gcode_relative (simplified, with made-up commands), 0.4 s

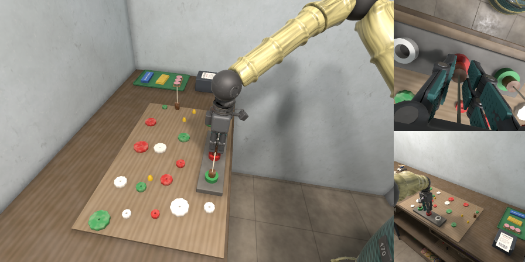R 666 -166 92, 0 1 -100, -28 96 0, 22. Camera 519 374 607, 30 -71 -64, -90 -43 5

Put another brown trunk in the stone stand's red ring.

G91 G1 X0.2 Y-0.2 Z-8.9 A0.0 B0.0 C0.0 S13.0
